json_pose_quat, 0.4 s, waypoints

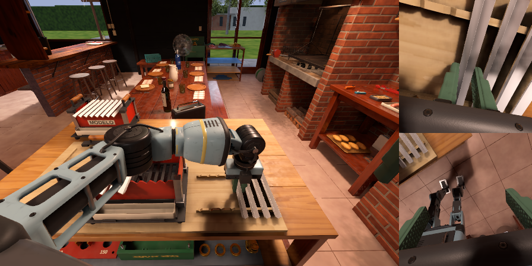R 350 -253 334, 0 0 -100, 0 -100 0, 110. L 498 1 38, 0 0 -100, 30 -95 0, 19. Base. Head 17 34. Camera 104 26 525, 79 24 -57, 29 -96 0
{"right": {"position": [0.350, -0.253, 0.334], "rotation": [0.000, -1.000, 0.000, -0.002], "gripper": 0.110}, "left": {"position": [0.498, 0.001, 0.038], "rotation": [0.001, -0.988, -0.153, 0.001], "gripper": 0.019}, "base": [0.000, 0.000, 0.000], "head": [0.294, 0.600]}

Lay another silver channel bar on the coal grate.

{"left": {"position": [0.492, 0.022, 0.134], "gripper": 0.000}}
